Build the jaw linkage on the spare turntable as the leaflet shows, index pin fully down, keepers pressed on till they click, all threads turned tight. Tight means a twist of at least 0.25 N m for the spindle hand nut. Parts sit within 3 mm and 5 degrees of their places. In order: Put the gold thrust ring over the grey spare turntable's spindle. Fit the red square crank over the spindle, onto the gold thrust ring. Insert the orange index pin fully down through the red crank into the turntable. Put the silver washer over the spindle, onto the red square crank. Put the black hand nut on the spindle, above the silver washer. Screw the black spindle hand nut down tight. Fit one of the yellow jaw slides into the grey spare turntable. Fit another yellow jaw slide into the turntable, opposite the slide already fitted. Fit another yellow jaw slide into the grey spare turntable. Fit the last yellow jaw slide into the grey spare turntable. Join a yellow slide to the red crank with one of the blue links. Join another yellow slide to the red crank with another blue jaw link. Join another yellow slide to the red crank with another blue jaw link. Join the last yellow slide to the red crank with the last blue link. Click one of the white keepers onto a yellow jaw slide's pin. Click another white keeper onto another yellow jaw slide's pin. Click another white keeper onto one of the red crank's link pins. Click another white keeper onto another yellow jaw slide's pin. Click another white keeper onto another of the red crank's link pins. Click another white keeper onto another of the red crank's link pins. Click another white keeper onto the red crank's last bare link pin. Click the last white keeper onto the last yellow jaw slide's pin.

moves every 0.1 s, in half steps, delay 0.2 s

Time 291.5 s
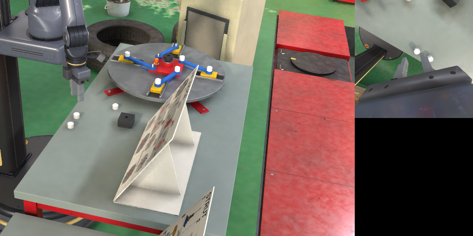C534 R436740614500600500562500422035e422603639

hold
R500500500
R500500500
hold
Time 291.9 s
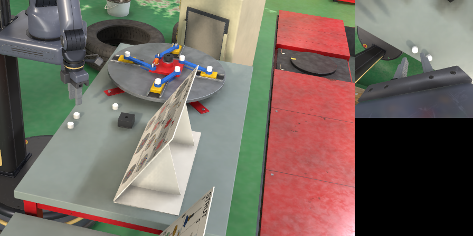C534 R435741613500600500562500422035e422603638

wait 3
R500510500
R502524499
R503540497501500502500
R504550499
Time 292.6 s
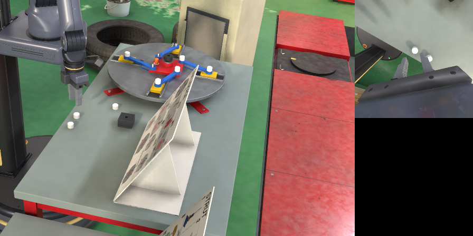C534 R435744612500600500562500422035e424605636

R502548499
R500540500
R498526501
R498516501
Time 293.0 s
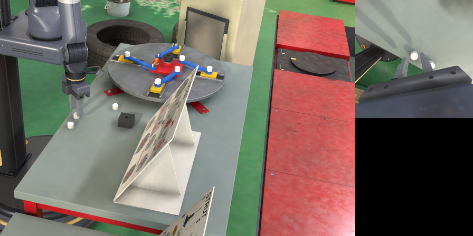C534 R436754612499600500562501422035e427613629

hold
R500502500
hold
R501498502500498500465
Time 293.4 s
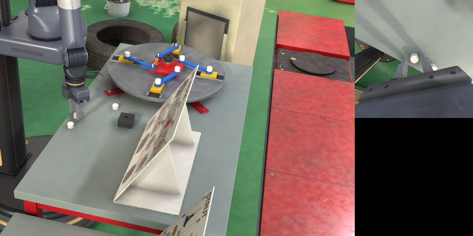C534 R436756612500600500562500422035e428615628

hold
hold
R498500501
hold
hold
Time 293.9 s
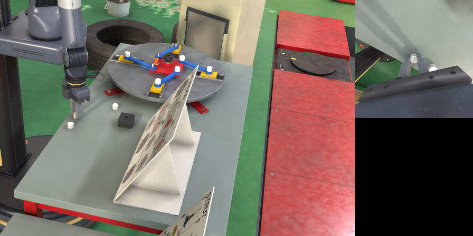C534 R436756612500600500563501422020e428615628

R500492500
R500478500
R498464501
R498454501
R498456501
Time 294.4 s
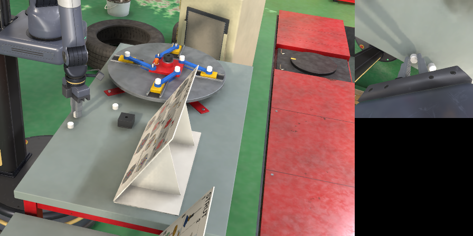C534 R436753612500600500563501422020e427612631

R500470500
R500484500
hold
hold
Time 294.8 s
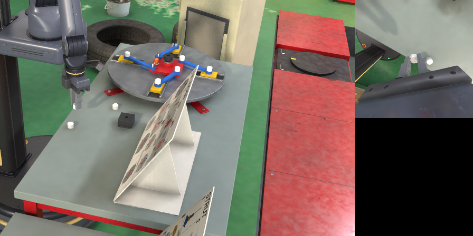C534 R436745612500600500563500422020e424606635

hold
R511494509
R524486519500502500500
R548486538500508500500
R569488557502514499500
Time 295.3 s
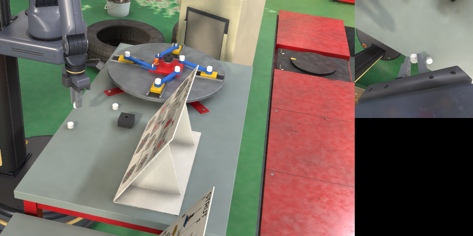C534 R437744613499600500563501422020e426605637

R586486574502520499500
R591484583502526499500
R589480589502530499500
R585474593502532499500
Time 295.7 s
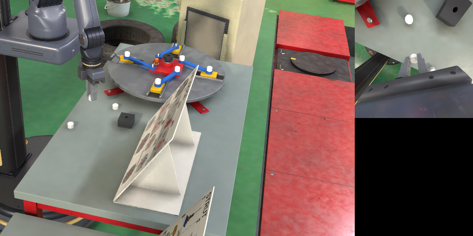C534 R453741626499600500553501415020e436603649

R580468597502534499500
R575464597502536499500
R570464598502534499500
R570464603502532499500
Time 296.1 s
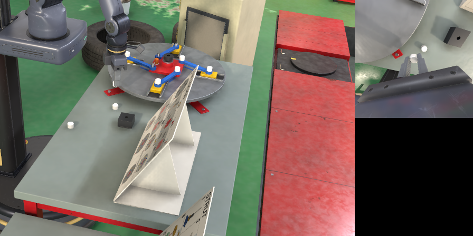C534 R471735646500600500531500405020e443599665

R568466605502530499500
R567470600502528499500
R564478590502522499500
R559488579503516500500
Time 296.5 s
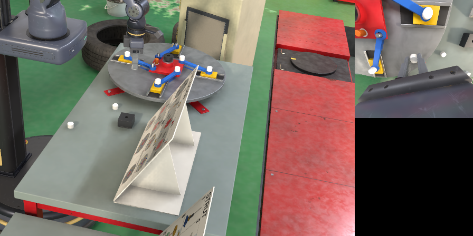C534 R486728667500600499508499400020e445597680

R548502554503510500500
R536514530
R519518510
R505516503
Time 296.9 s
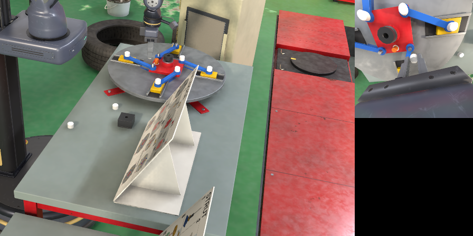C534 R498727682500600500498500400020e450600686

R499508498
hold
hold
hold
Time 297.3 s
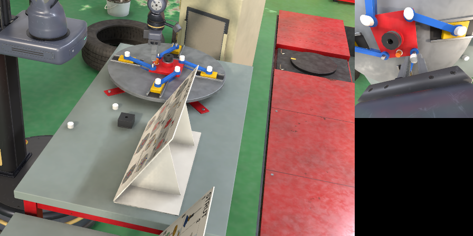C534 R499729683500600500498500400020e452601686

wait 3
R499502498
R499506498
R497508500
R497508500
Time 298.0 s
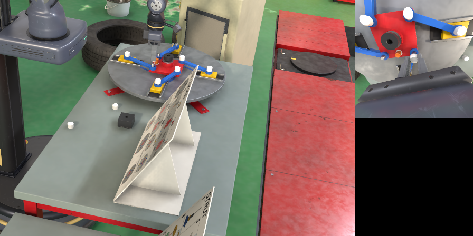C534 R499730682500600500498500400020e453602686

R497508500
R499508498
R499508498497500500500
R499508498
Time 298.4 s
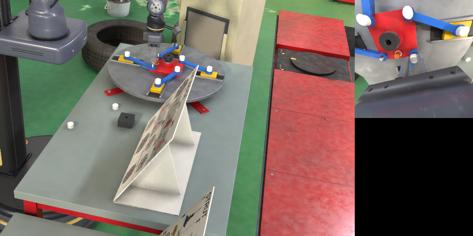C534 R499732682500600500498500400020e454603686

R498508501500500500500
R499506498
R499506498
R497508500
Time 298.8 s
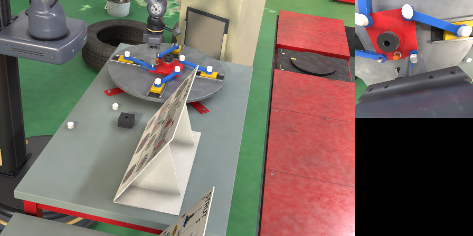C534 R499734682500600499498499400020e455604686

R499512498
R499512498
R499510498
R499510498
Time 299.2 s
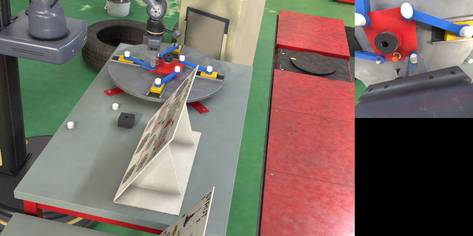C534 R499736682500600499498499400020e457605686

R499512498
R499516498
R499516498
R499500498
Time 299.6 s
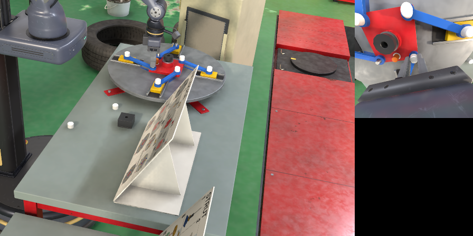C534 R499736683500600500498500400020e457605686

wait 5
R499496498
R499494498
hold
hold
R497498500
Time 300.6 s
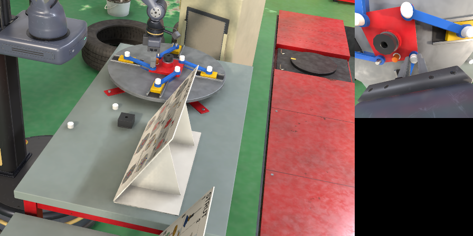C534 R499737683500600500498500400020e457605686

hold
hold
hold
R499498498500500500510
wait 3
R497494500
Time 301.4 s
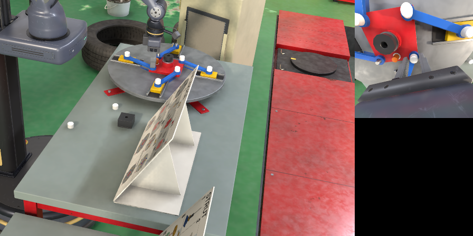C534 R499736682500600500498500400030e457605686

R497482500
R495474497500500500505
R482472489
R465476475
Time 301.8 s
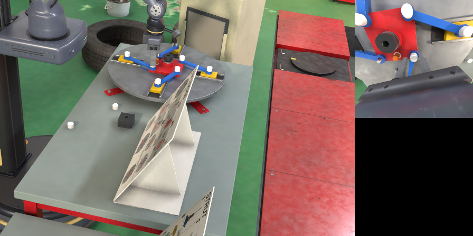C534 R499733682500600500498500400035e455603686

R443486454
R426498434
R418504422
R418504413
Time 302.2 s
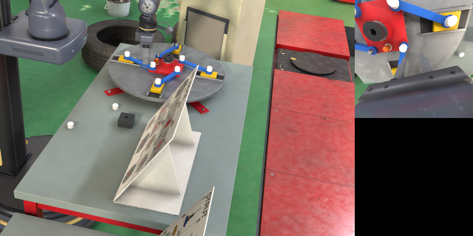C534 R488730673500600500498500400035e448598681

R421504407
R425504406
R428502403
R431502401
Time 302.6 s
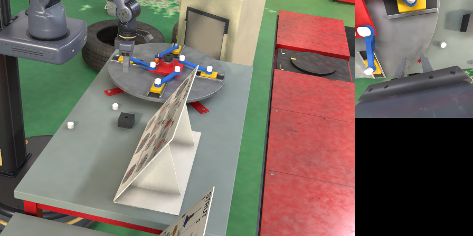C534 R471732654500600500498500400035e440596669

R432504398498502501500
R433508397
R433510397
R433512397
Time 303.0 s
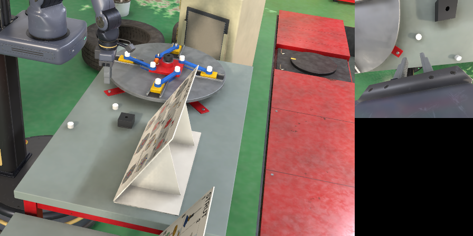C534 R456733633500600501497501400035e432597656

R434518398
R437520401
R443522412
R451520424
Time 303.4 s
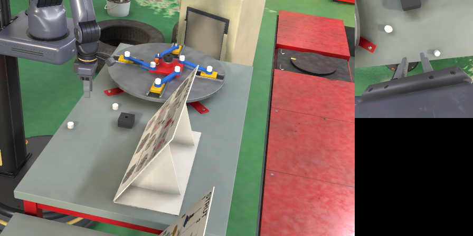C534 R442736612500600501497501400035e424601642

R462518443
R475514461
R485508476
R490504488
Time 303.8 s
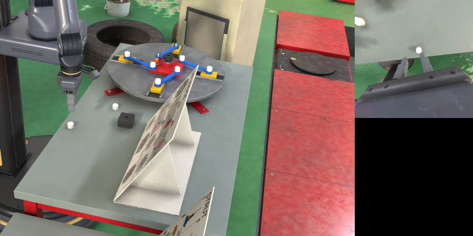C534 R434740599500600501497501400035e420606633

hold
R499500498
hold
hold
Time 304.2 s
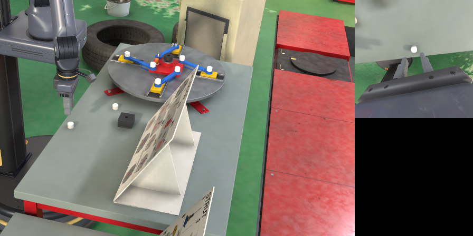C534 R433741597500600500497500400035e419607632

hold
hold
R500498503
hold
R501500502
R501500502
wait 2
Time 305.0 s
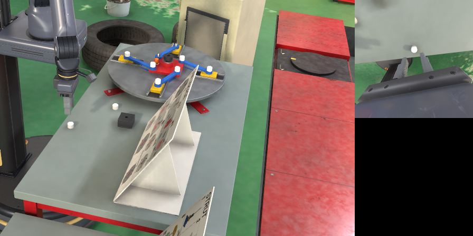C534 R433741597500600500497500400035e419607632

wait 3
R500510500
R500524500
R502542499
R502554499
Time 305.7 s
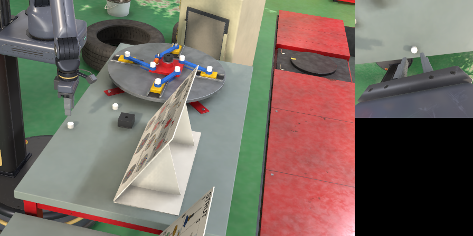C534 R433743597500600500497500400035e420609631

R502552499
R500540500
R500526503
R500516503
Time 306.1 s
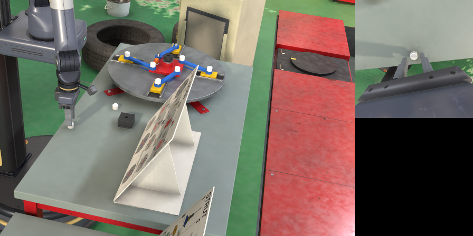C534 R433754597500600500497500400035e423617624

hold
R500500500
R500498500499500498465
hold
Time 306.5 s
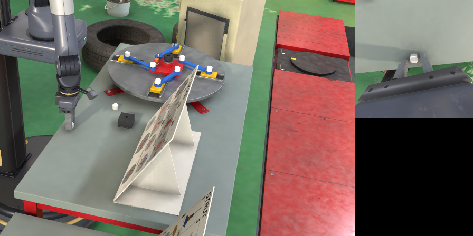C534 R433756597500600500497500400035e423618623

R498500501
hold
hold
hold
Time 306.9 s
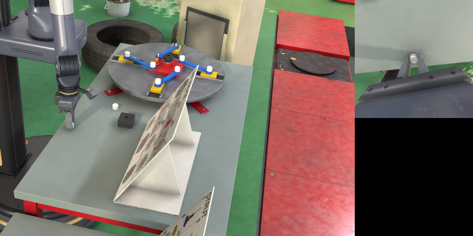C534 R433756597501600500497500400020e423618623

R498498501
R498486501
R500470500
R500456500
R501452502
R501462502
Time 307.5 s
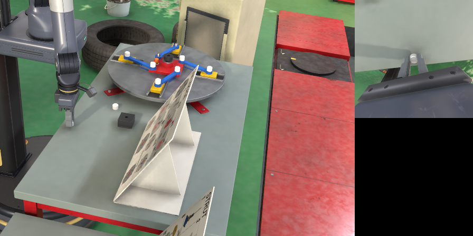C534 R433752597501600500497500400020e422614626

R498478501
R498488501
hold
hold
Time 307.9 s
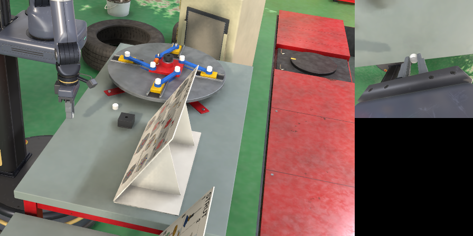C534 R433745597501600500497500400020e420610630

hold
R506492508
R515482521
R532470544500498500500
R549464564500496500500
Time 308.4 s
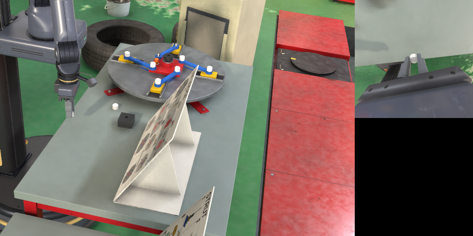C534 R434744598500600500497500400020e421608632

R560464583500496500500
R565466592501496502500
R566472596503496500500
R567476600502494499500
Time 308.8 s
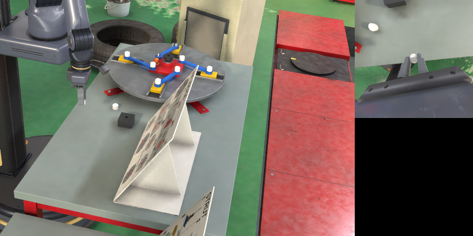C534 R447736615500600499500499400020e427601645

R564482603502494499500
R564488606502494499500
R563492604502494499500
R563494604502494499500
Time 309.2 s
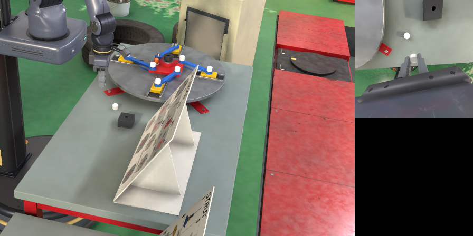C534 R459732634500600499503499400020e435597659

R562496607502494499500
R560496607502494499500
R561496606503494500500
R561496606503494500500
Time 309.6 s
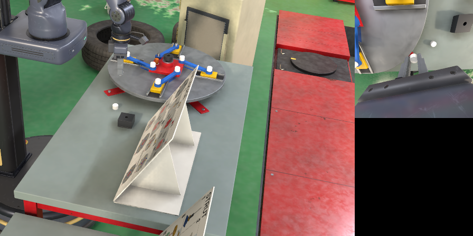C534 R473731657500600499508499400020e441596673

R561496606502494499500
R562492607502494499500
R563492604
R563492602503496500500
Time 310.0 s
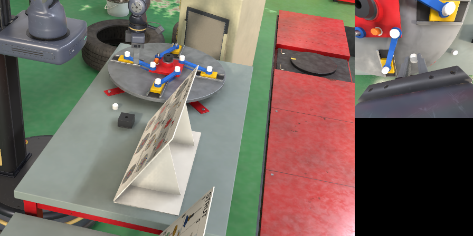C534 R486730679500600499512499401020e447597686

R558494595
R549500582502498499500
R536510558502498499500
R524518537
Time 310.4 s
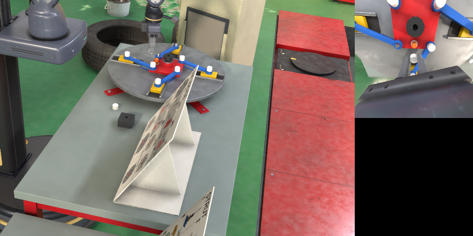C534 R499728700500600499515499401020e452601697

R511518517
R503514503
R497508497
hold
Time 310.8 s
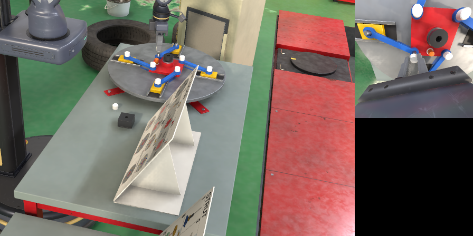C534 R504732708500600500515500401020e456605700

hold
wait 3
R497498497
hold
hold
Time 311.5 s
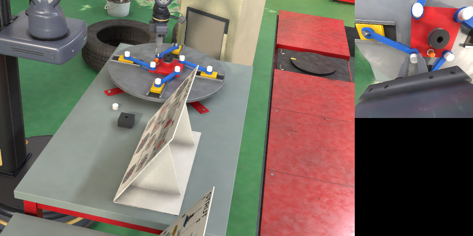C534 R503732707500600500515500401020e456605700

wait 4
R499502498
R500506497
R502508496
R500506497
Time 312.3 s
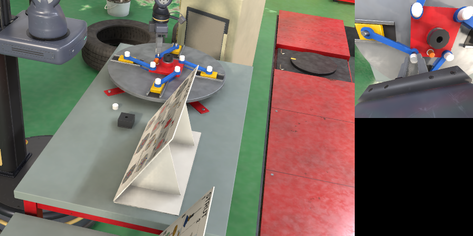C534 R503733707500600500515500401020e457605700

R499506498
R499508498
R499510498
R499510498
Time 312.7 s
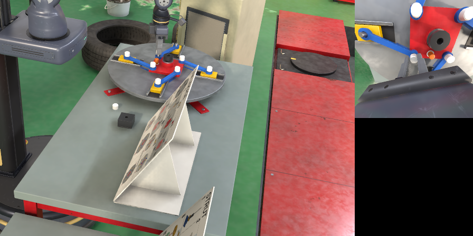C534 R504735707500600500515500401020e458606700

R499510498
R499510498
R499512498
R497516500
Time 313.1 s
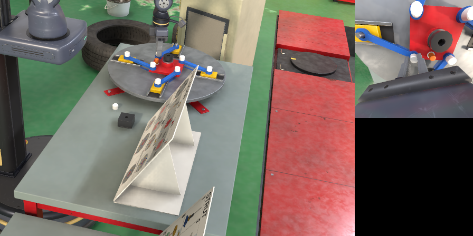C534 R504736707500600500515500401020e459607700

R499516498
R499500498
hold
hold
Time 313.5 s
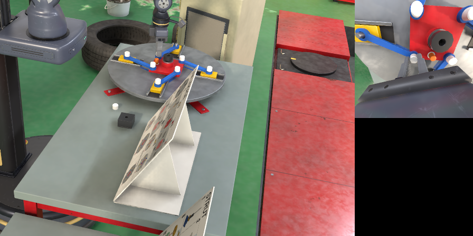C534 R504737707500600500515500401020e459607700

hold
hold
hold
R499496498
R499494498
hold
hold
R499498498
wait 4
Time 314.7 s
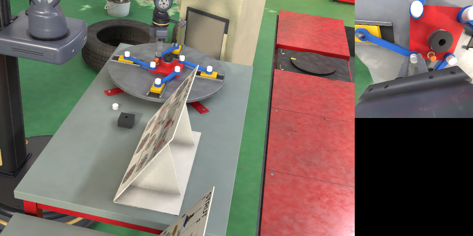C534 R504737707500600499515499401020e459607700

hold
hold
hold
R499498498500500500510
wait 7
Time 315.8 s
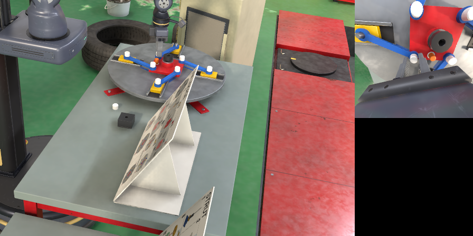C534 R504737707500600499515499401030e459607700

R497496500
R497486500
R496474495502500499505
R489470478
R479472457
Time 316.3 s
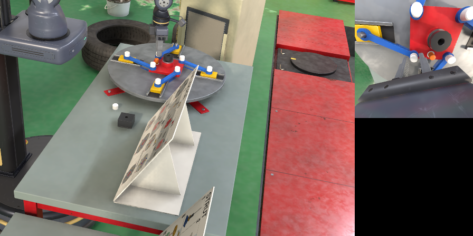C534 R504734706500600500515500401030e457606700

R467476431
R455480407
R449486391
R448490389
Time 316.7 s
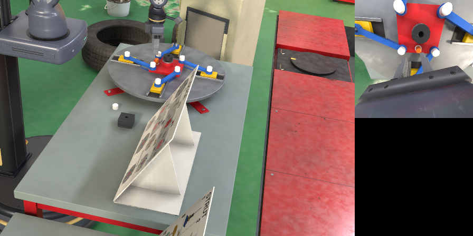C534 R497729693501600500515500401035e451600692

R447492388
R447496388498502501500
R448502389
R447508388
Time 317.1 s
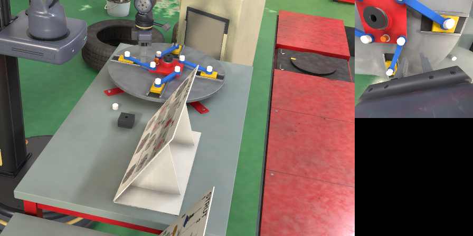C534 R484727666500600501515501401035e444596679

R448516387
R449524391
R454532403
R461536417
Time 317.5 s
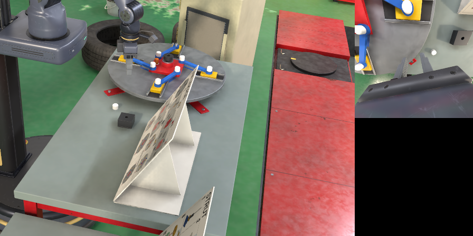C534 R475731645500600501515501401035e441598665

R472538440
R483536465
R490528482
R496518493499500498500
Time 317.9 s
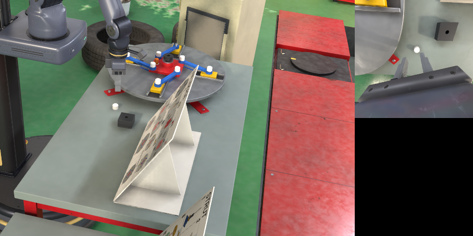C534 R468738632500600501515501401035e442603654

hold
hold
hold
hold
